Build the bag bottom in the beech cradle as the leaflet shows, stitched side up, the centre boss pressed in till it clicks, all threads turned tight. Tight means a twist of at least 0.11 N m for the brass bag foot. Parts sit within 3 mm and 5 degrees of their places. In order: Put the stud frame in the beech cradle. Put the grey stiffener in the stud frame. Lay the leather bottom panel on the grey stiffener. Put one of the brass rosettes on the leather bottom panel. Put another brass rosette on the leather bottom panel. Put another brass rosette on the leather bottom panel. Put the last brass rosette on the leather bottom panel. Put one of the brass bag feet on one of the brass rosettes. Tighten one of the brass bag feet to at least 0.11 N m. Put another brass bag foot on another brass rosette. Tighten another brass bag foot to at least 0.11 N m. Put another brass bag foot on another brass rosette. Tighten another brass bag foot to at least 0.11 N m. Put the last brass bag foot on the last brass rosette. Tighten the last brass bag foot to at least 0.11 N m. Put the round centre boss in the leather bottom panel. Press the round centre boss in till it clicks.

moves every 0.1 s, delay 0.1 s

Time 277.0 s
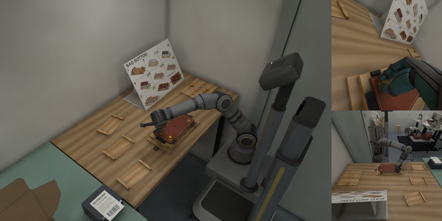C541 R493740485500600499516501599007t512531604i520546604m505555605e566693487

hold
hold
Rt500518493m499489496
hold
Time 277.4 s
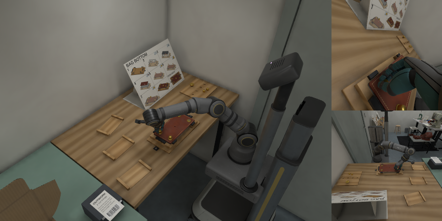C541 R493741486500600500541500591004t516533603i520544603m505554604e560698485

hold
R501499500500500500500t498518492m500490496
R501499500
hold
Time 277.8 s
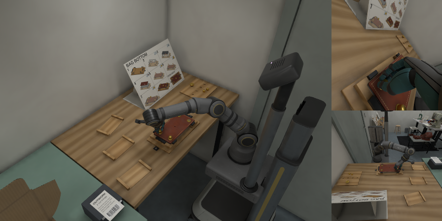C541 R493741486500600501542499591005t516532604i520546604m504553604e560699485

hold
R501499501500500500500
Rt497517492
hold
hold
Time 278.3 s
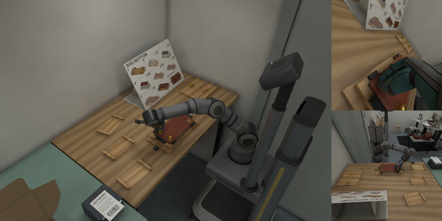C541 R493741486500600501542499591005t515533604i520546604m504554605e559699484

hold
Rt498509497i499498500m500494498
Rt501500500i500501500m500499500
Rt500499500m500501500
Rt500499500i500502500m500502500
Rt500499500i500502500m500502500
Rt500498500i500503500m500503500
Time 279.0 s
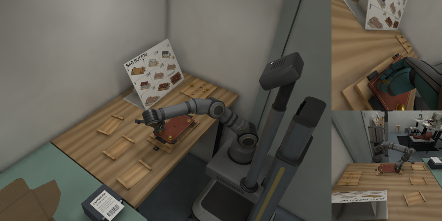C541 R493740486500600501542499591010t516530604i520548604m504556605e559699484

Rt499497500i500504500m500503500
Rt499497500i500504500m500501500
Rm500499500
Rt499496500i500503501m501498500
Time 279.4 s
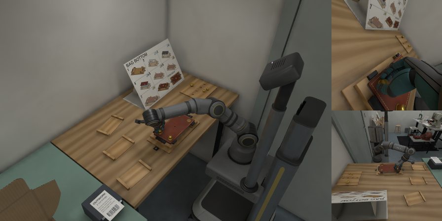C541 R493740486500600501542499591016t515527604i520552604m504558605e559699485

Rt498496500i500503501
hold
Ri500502500
Rt499499500
Ri500501500
hold
